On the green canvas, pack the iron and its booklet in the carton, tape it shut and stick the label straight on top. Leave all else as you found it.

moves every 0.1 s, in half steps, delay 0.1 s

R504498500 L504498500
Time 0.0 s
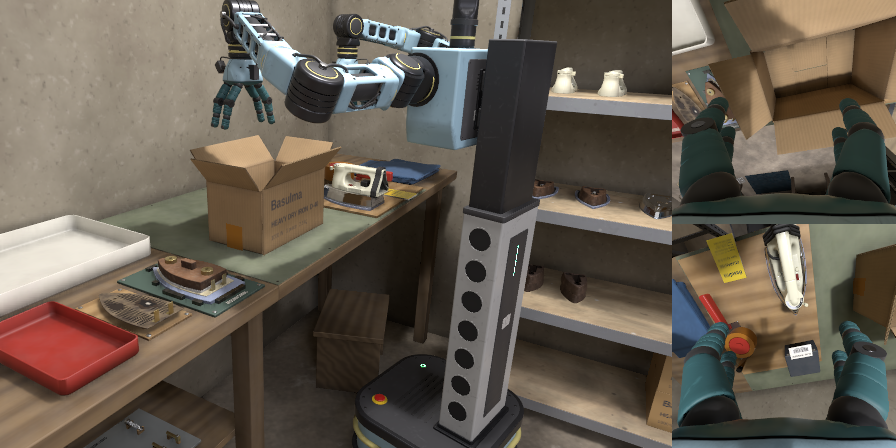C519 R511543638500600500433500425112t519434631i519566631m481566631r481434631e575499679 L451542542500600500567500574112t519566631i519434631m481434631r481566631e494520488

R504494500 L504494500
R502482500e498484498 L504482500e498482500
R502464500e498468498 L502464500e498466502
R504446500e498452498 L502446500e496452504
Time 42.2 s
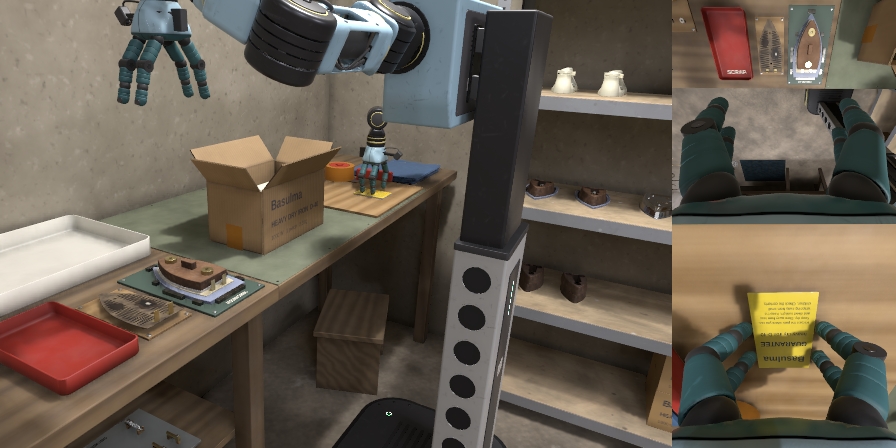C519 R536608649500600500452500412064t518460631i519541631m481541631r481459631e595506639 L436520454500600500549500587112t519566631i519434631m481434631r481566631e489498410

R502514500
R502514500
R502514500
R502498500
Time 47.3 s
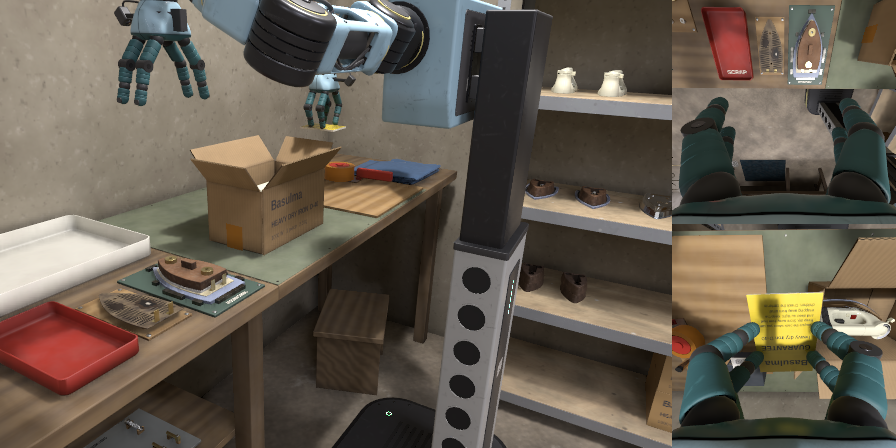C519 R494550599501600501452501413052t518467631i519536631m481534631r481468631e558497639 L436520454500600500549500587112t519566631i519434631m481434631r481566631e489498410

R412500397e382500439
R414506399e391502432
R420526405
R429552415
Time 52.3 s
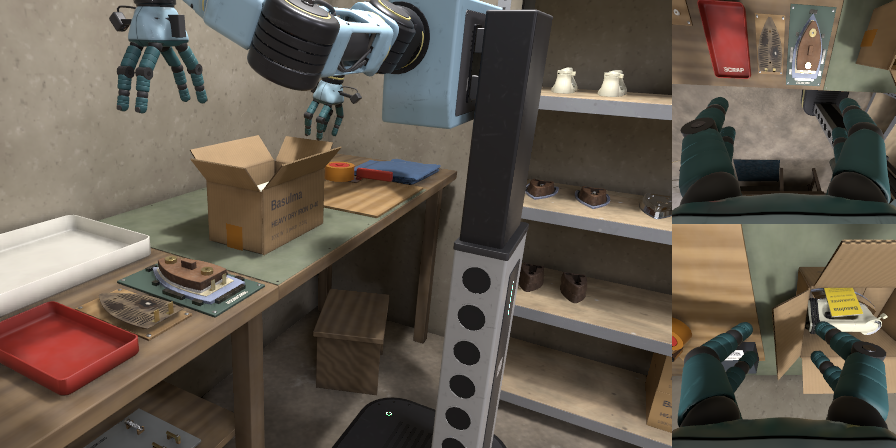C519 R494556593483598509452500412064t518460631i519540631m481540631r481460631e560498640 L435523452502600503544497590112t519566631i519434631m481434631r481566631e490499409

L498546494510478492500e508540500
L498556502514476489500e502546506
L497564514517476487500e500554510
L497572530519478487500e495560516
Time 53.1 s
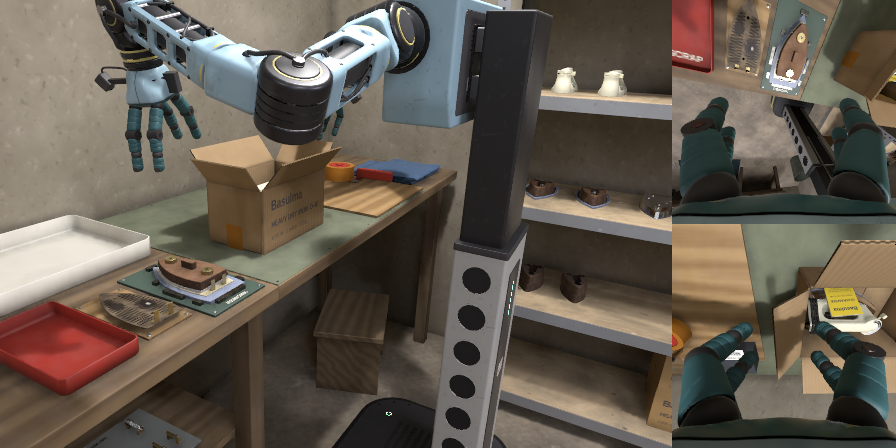C519 R494556593483598509452500412064t518460631i519540631m481540631r481460631e560497640 L433544460514597522520476595112t519566631i519434631m481434631r481566631e489516413

L497562634517502487500e449560566
L500550650512508488500e441550576
L506536660508512492500e435538584
L510520664504516498500e430522589
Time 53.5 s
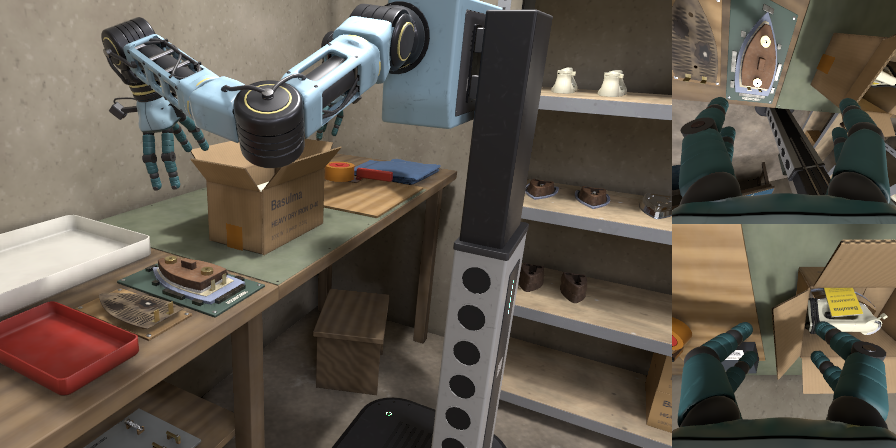C519 R494556593483598509452500412064t518460631i519540631m481540631r481460631e560497640 L432553478522593529518467593112t519566631i519434631m481434631r481566631e481526423

L514508663500520504500e430506591
L518498653494522508500e430488591
L519492639489522514500e435474588
L517486623487520518500e439462584
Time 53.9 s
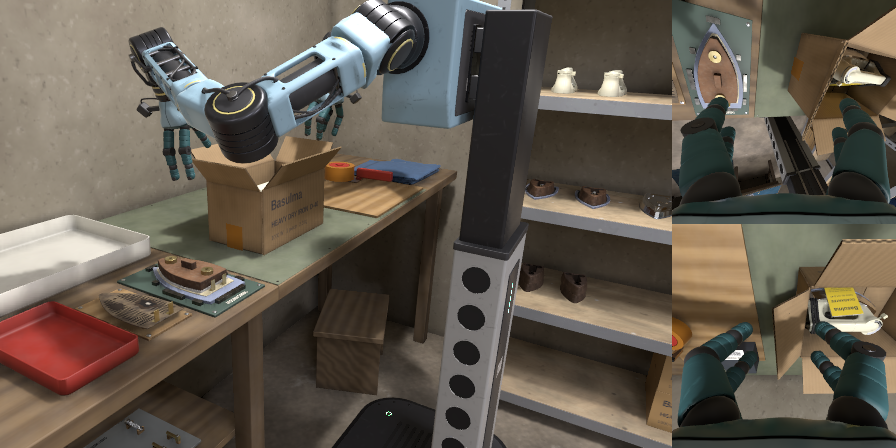C519 R494556593483598509452500412064t518460631i519540631m481540631r481460631e560497640 L434556508525594524530469590112t519566631i519434631m481434631r481566631e469528438

L516484607485518521500e447454576
L513482589483516523500e453446568
L507482570483514525500e462446561
L502482554485510523500e470448551
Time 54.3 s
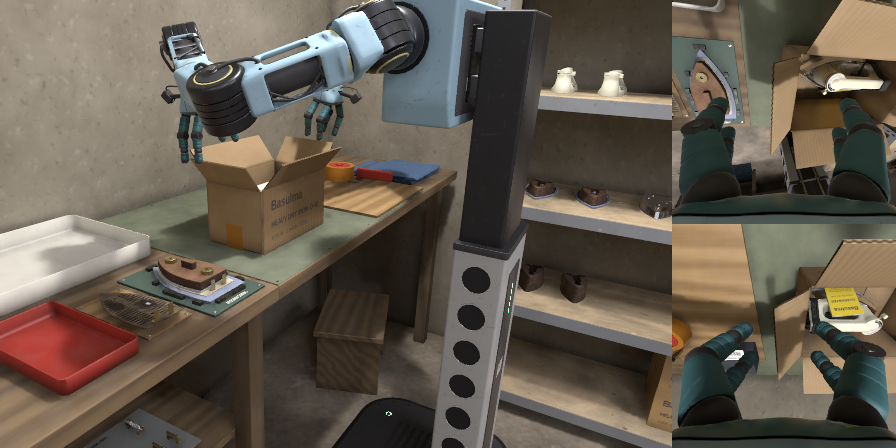C519 R494556593483598509452500412064t518460631i519540631m481540631r481460631e560497640 L435555524518598513541481589112t519566631i519434631m481434631r481566631e459521451

L498484540485508521500e476450543
L497486530487506520500e483456535
L495490520491504518500e487464528
L498492512494502512500e491474520
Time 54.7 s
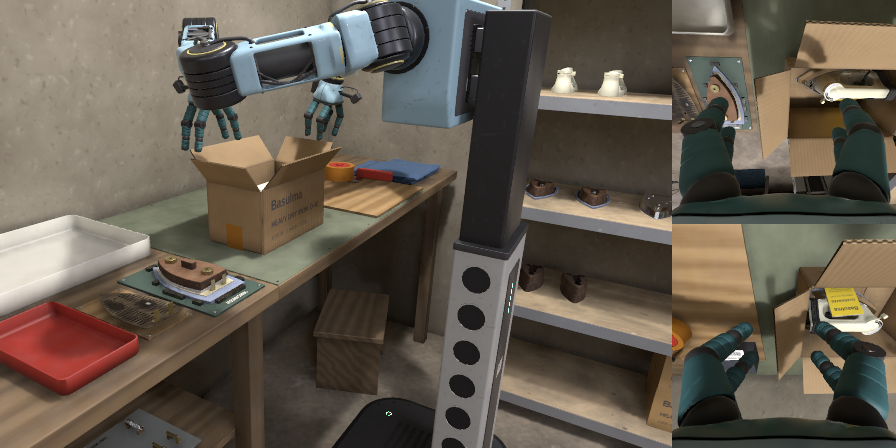C519 R495556593483598509452500412064t518460631i519540631m481540631r481460631e560497640 L434552533504600502548496588112t519566631i519434631m481434631r481566631e455513459

Le496488510
hold
L502498498500500502500
L502498498
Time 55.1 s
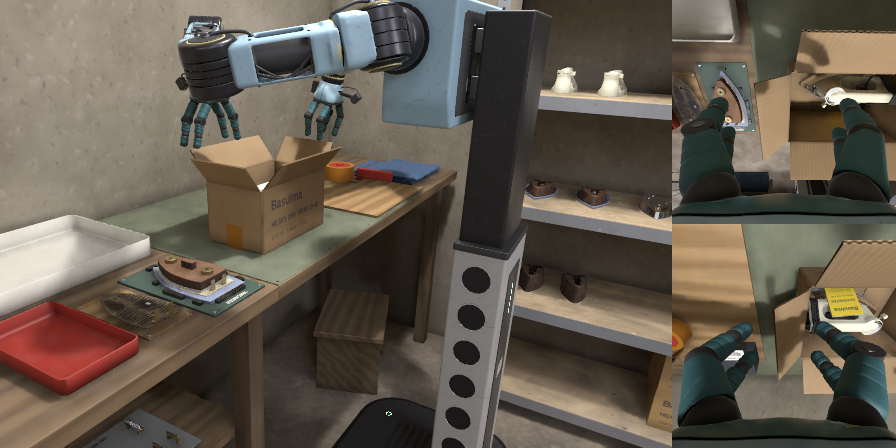C519 R495556593483598509452500412064t518460631i519540631m481540631r481460631e560497640 L434551534501600500548500587112t519566631i519434631m481434631r481566631e454509461

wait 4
L504498498
hold
hold
hold
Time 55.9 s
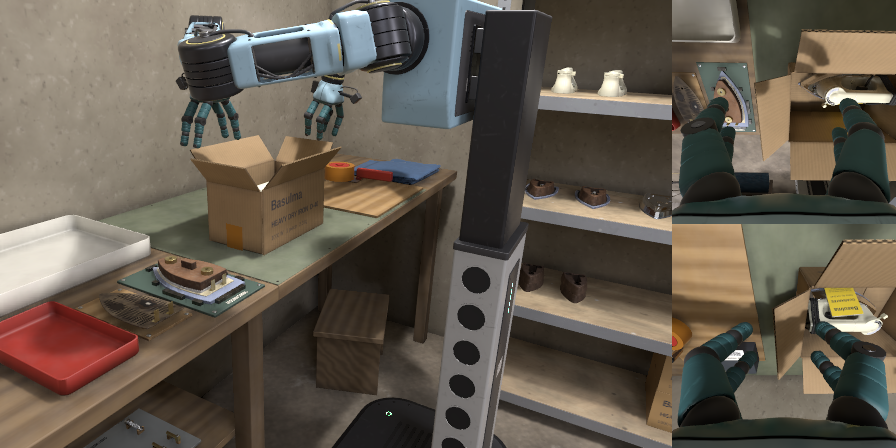C519 R495556593483598509452500412064t518460631i519540631m481540631r481460631e560497640 L434551534500600500548500587112t519566631i519434631m481434631r481566631e454509461

R502524498 L502524500
R500548496 L502548500
R495560486 L504568500
R489554476 L506570504
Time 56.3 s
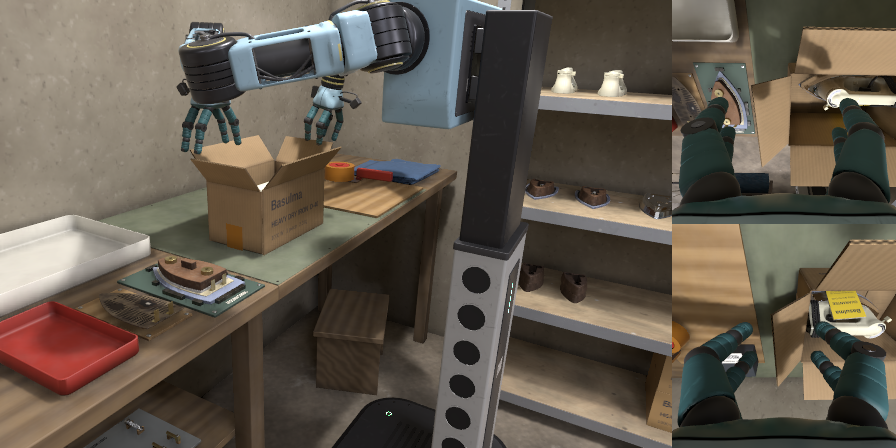C519 R494559593483598509452500412064t518460631i519540631m481540631r481460631e560499640 L434554534500600500548500587112t519566631i519434631m481434631r481566631e454511461

R480528459e453510484 L513556519
R474502449 L523538533
R468486441 L532512547
R466484437 L536494557
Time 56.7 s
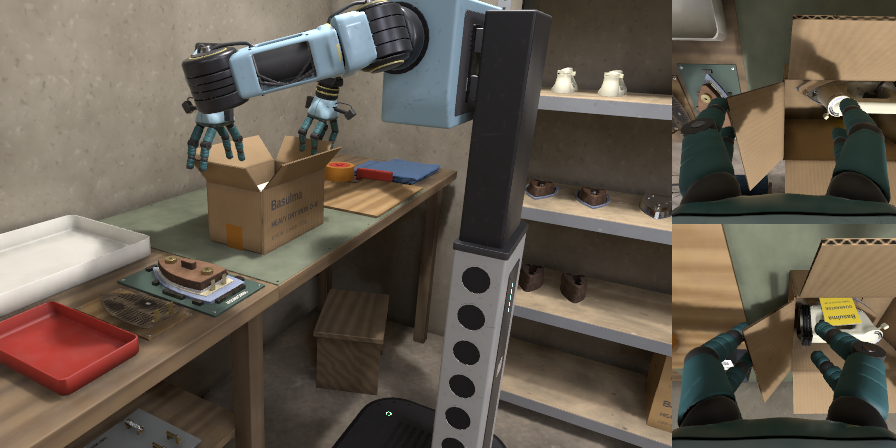C519 R491565588483598509452500412064t518460631i519540631m481540631r481460631e553501637 L436564537500600500548500588112t519566631i519434631m481434631r481566631e455515463

R465492435 L540488564
R465502435 L541494570i500506503m500507503
R466512437 L543504570i500509504m500510504
R466522439r500503500 L541512568i500509504m500509504e506502558
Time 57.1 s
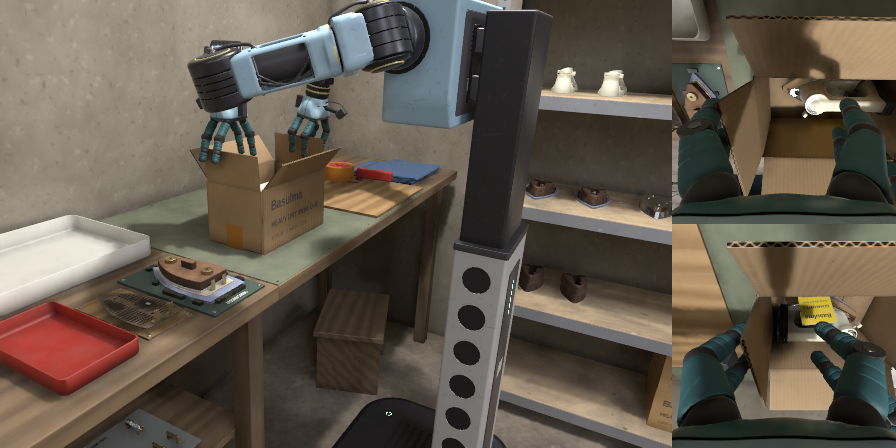C519 R485564575483598510452500412065t518458631i519540631m481540631r481458631e542502631 L442563548500600499548501587112t519566631i519430630m481430629r481566631e454515472

R470534443t500503500 L540518564m500507503
R474544447t500504501 L538524560i500505502
R478554457500500502500 L536534557
R483558465t500507501r500500501 L534542553
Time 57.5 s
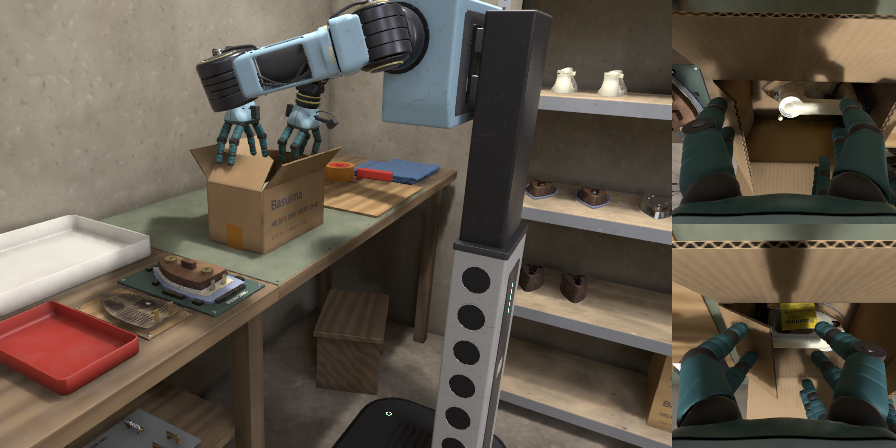C519 R480570566484598510452501412069t518455631i519540631m481540631r481461631e533505624 L448567558500600499548501588112t519566631i519433631m481433631r481566631e456516482

R491546480t500509500r500499500 L530554545i500506502
R500520492t500508500e496508494 L523558535
R512466504t501506500e508478512 L515546521
R528418511
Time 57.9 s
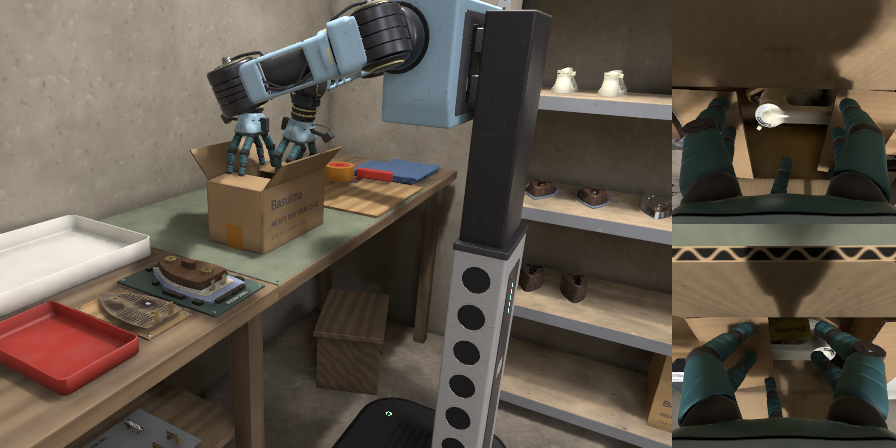C519 R478575563483598510452501412061t518462631i519540631m481540631r481460631e529509620 L452575566500600499548501587112t519566631i519435631m481435632r481566631e458519489

R546390512t500501500 Li500504501
R564388508t500497500 Li500503501
R590418496t500496500 Lm500502501
R613452480t500496500 L502502500i500501500m500502500
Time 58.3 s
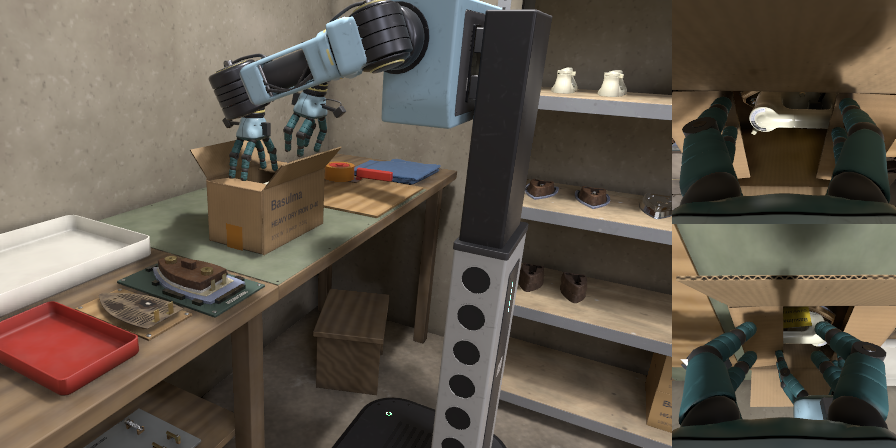C519 R486559564482598509452500412061t519463631i519540631m481540631r481460631e533502625 L452577566500600500548500588112t519566631i519437632m481436632r481566631e459521490

R627484467e517492517 Lm500501500
R627506465 Li500501500
R595538474 Li500500501
R553562488 Lt500501500i500499500m500501500r500501500
